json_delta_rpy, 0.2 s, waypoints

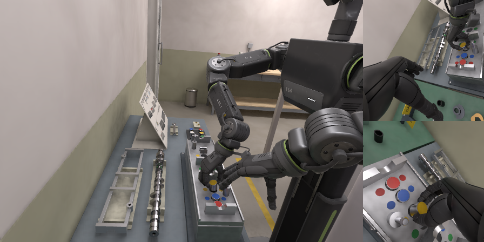R 432 88 986, -24 -2 -97, 97 8 -24, 22, tips 12 21 105, 20 56 105, 6 57 106, -8 35 50, -18 34 45. L 453 314 1151, 0 0 -100, -67 74 0, 81, tips 13 10 103, 18 -89 104, 3 -90 105, -11 -90 102, -24 -88 86. Base. Camera 679 625 1454, -19 -90 -40, -98 18 8

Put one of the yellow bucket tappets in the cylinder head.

{"right": {"position": {"x": 0.8, "y": 0.7, "z": -7.6}, "rotation": {"roll": 0.1, "pitch": -0.2, "yaw": -0.3}, "grip": 0.09, "thumb": {"thumb_x": 1.0, "thumb_y": 7.0, "thumb_z": -2.0}, "index": {"index_x": -0.5, "index_y": -2.8, "index_z": -0.7}, "middle": {"middle_x": -0.1, "middle_y": -3.8, "middle_z": -1.1}, "ring": {"ring_x": -0.2, "ring_y": 0.3, "ring_z": 0.6}, "little": {"little_x": 0.4, "little_y": -0.2, "little_z": 0.3}}, "left": {"rotation": {"roll": 0.1, "pitch": 0.0, "yaw": 0.0}}, "base": {"forward": -0.1, "left": 0.1, "turn_left": 0.0}}
